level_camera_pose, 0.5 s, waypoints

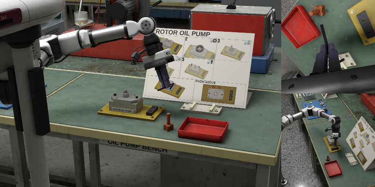R 78 566 1590, 29 92 -26, -67 39 63, 4. Base. Camera 1552, -1 35 94, 100 2 0
R520642648529592474433539563004 B500500500

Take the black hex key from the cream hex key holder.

R495641651579561492439579506000
